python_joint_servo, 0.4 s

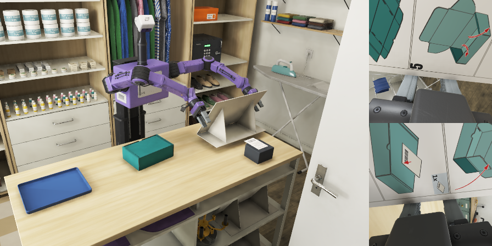R joints 117 1 59 94 -97 -84 47, 595 34 162, 81 -13 -57, 57 -9 82, 40. L joints 117 75 52 86 -75 -28 -83, 663 479 160, 81 -12 -58, -57 9 -82, 40. Torso joints 744. Base. Camera 1608 -1186 923, -63 64 -44, 70 71 4
right.servo_j([2.041, 0.018, 1.022, 1.637, -1.688, -1.471, 0.823])
right.gripper.move(0.040)
left.servo_j([2.039, 1.312, 0.911, 1.506, -1.316, -0.482, -1.454])
left.gripper.move(0.040)
torso.move(0.744)
base.move(0.000, 0.000, 0.000)

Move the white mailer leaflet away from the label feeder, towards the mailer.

right.servo_j([2.163, 0.115, 1.112, 1.662, -1.561, -1.501, 0.678])
left.servo_j([2.185, 1.303, 0.958, 1.547, -1.302, -0.693, -1.306])
